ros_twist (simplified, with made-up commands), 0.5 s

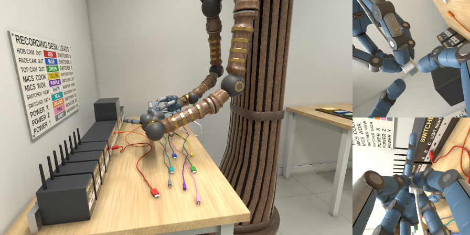R 481 15 174, 85 50 -17, -42 47 -78, 13, tips 0 -15 178, 19 -2 179, -1 17 179, -13 2 177. L 505 35 163, 0 -100 1, -11 -1 -99, 33, tips 0 27 163, 147 0 157, 0 -26 163, -146 0 157. Base. Camera 535 1170 436, -14 -96 -25, -99 15 -3

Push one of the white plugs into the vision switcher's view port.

right_twist: {linear: {x: 0.000, y: 0.000, z: 0.000}, angular: {x: 0.00, y: 0.00, z: 0.00}}
right_gripper: {position: 0.000}
right_thumb: {thumb_x: 0.000, thumb_y: 0.000, thumb_z: 0.000}
right_index: {index_x: 0.000, index_y: 0.000, index_z: 0.000}
right_middle: {middle_x: 0.000, middle_y: 0.000, middle_z: 0.000}
right_ring: {ring_x: 0.000, ring_y: 0.000, ring_z: 0.000}
left_twist: {linear: {x: 0.000, y: -0.029, z: 0.001}, angular: {x: 0.00, y: 0.00, z: 0.00}}
left_gripper: {position: 0.033}
left_thumb: {thumb_x: 0.000, thumb_y: 0.000, thumb_z: 0.000}
left_index: {index_x: 0.000, index_y: 0.000, index_z: 0.000}
left_middle: {middle_x: 0.000, middle_y: 0.000, middle_z: 0.000}
left_ring: {ring_x: 0.000, ring_y: 0.000, ring_z: 0.000}
cmd_vel: {linear: {x: 0.000, y: 0.000}, angular: {z: 0.000}}
